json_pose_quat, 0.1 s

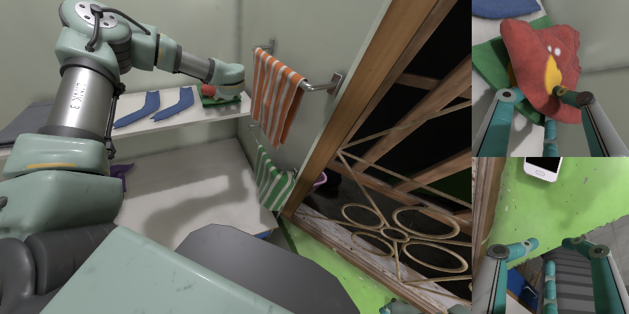R 202 -378 887, 0 0 -100, -94 34 0, 44, tips 0 -30 146, 26 15 146, -26 15 147. L 693 316 1231, 73 44 -52, 40 34 85, 21, tips 0 11 147, 19 -11 145, -19 -11 147. Base. Head 22 48. Camera 99 28 1538, 62 25 -74, 37 -93 0
{"right": {"position": [0.202, -0.378, 0.887], "rotation": [0.000, -0.576, 0.818, 0.000], "gripper": 0.044, "thumb": [0.000, -0.030, 0.146], "index": [0.026, 0.015, 0.146], "middle": [-0.026, 0.015, 0.147]}, "left": {"position": [0.693, 0.316, 1.231], "rotation": [0.260, 0.398, 0.776, 0.414], "gripper": 0.021, "thumb": [0.000, 0.011, 0.147], "index": [0.019, -0.011, 0.145], "middle": [-0.019, -0.011, 0.147]}, "base": [0.000, 0.000, 0.000], "head": [0.383, 0.837]}

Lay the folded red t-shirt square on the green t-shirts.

{"left": {"position": [0.693, 0.317, 1.231], "gripper": 0.025, "thumb": [0.000, 0.018, 0.145], "index": [0.021, -0.010, 0.147]}, "head": [0.381, 0.838]}
